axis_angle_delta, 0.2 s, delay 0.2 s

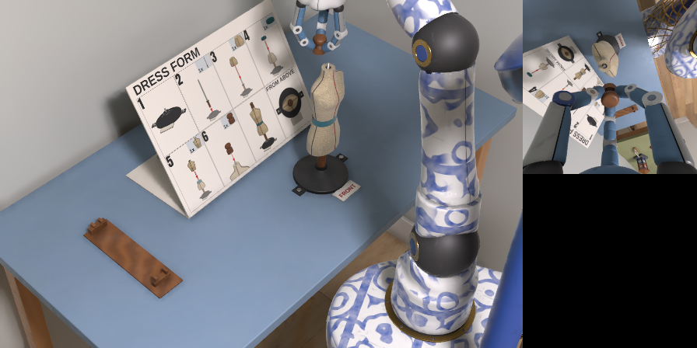R 376 -278 364, 0 1 -100, -16 99 1, 16, tips 0 -17 145, 15 8 146, -13 7 146. Base. Camera 7 972 1288, 26 -67 -70, -93 -36 0

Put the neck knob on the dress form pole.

position: -1.6 -2.2 -0.9; rotation: -0.22 -0.05 0.97 1.7; gripper: 0.1; thumb: 0.0 1.0 -0.5; index: -1.5 -0.9 -0.8; middle: 1.5 -0.9 -0.9
base: 0.0 0.0 0.0
